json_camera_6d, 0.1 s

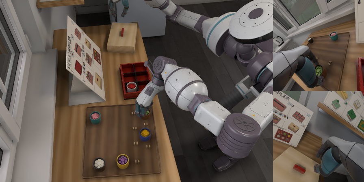R -108 -471 1634, -6 65 76, -100 -10 0, 27, tips 22 34 153, 30 82 155, 6 82 154. L 40 96 1298, 0 65 76, 60 -61 52, 29, tips 22 -23 153, 22 -91 154, 9 -54 91. Base. Camera 1102, 0 -65 -76
{"right": {"position": [-0.108, -0.471, 1.634], "rotation": [-0.073, 0.756, -0.651, -0.995, -0.096, 0.001], "gripper": 0.027, "thumb": [0.022, 0.034, 0.153], "index": [0.030, 0.082, 0.155], "middle": [0.006, 0.082, 0.154]}, "left": {"position": [0.040, 0.096, 1.298], "rotation": [-0.798, -0.455, 0.395, 0.603, -0.608, 0.517], "gripper": 0.029, "thumb": [0.022, -0.023, 0.153], "index": [0.022, -0.091, 0.154], "middle": [0.009, -0.054, 0.091]}, "base": [0.000, 0.000, 0.000]}

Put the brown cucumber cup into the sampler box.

{"right": {"position": [-0.108, -0.471, 1.634], "rotation": [-0.073, 0.756, -0.651, -0.995, -0.096, 0.001], "gripper": 0.028, "thumb": [0.022, 0.034, 0.153], "index": [0.030, 0.082, 0.155], "middle": [0.006, 0.083, 0.154]}, "left": {"position": [0.040, 0.095, 1.297], "rotation": [-0.798, -0.455, 0.395, 0.603, -0.608, 0.517], "gripper": 0.013, "thumb": [0.022, -0.040, 0.150], "index": [0.024, -0.074, 0.151], "middle": [0.009, -0.054, 0.087]}, "base": [0.000, 0.000, 0.000]}
